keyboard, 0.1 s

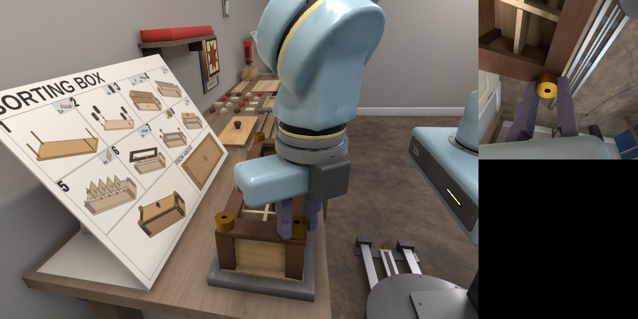R 64 210 242, 0 100 0, 94 0 34, 22. Base. Camera 297, -3 46 89, 100 7 0

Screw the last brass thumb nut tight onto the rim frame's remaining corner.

> d1 s3 e12 x22
